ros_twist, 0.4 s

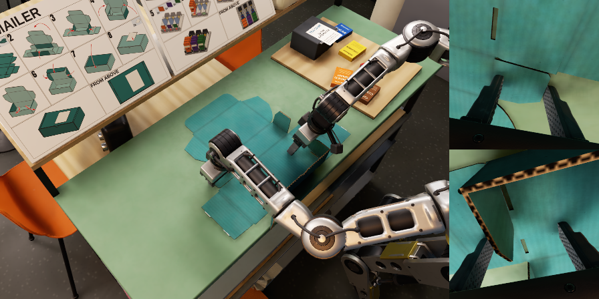R 455 133 17, 28 -3 -96, 12 99 0, 80. L 564 377 17, 20 -11 -97, 11 99 -9, 50. Base. Camera 183 797 925, 38 -44 -81, -76 -65 0

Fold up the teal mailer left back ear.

right_twist: {linear: {x: 0.000, y: 0.000, z: 0.000}, angular: {x: 0.00, y: 0.00, z: 0.00}}
right_gripper: {position: 0.080}
left_twist: {linear: {x: -0.002, y: -0.023, z: 0.002}, angular: {x: 0.00, y: 0.00, z: 0.00}}
left_gripper: {position: 0.050}
cmd_vel: {linear: {x: 0.000, y: 0.001}, angular: {z: 0.002}}
